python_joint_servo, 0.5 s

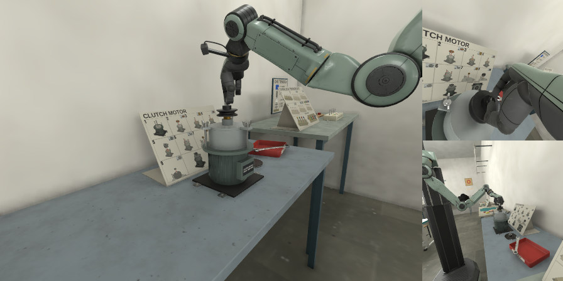R joints -86 29 96 -36 -98 46, 242 614 289, 8 5 -100, 90 43 10, 4, tips 22 39 129, 24 69 131, 8 54 76, -13 51 67. Torso joints 705. Base. Camera -434 366 337, 88 42 -24, 42 -91 -4
arm.servo_j([-1.493, 0.507, 1.667, -0.624, -1.702, 0.807])
arm.gripper.move(0.004)
arm.move_thumb(0.022, 0.039, 0.129)
arm.move_index(0.024, 0.069, 0.131)
arm.move_middle(0.008, 0.054, 0.076)
arm.move_ring(-0.013, 0.051, 0.067)
torso.move(0.705)
base.move(0.000, 0.000, 0.000)

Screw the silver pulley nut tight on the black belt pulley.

arm.servo_j([-1.552, 0.694, 1.319, -0.826, -1.969, 1.335])
arm.gripper.move(0.000)
arm.move_thumb(0.023, 0.046, 0.126)
arm.move_index(0.025, 0.062, 0.127)
arm.move_middle(0.008, 0.053, 0.077)
arm.move_ring(-0.013, 0.051, 0.068)
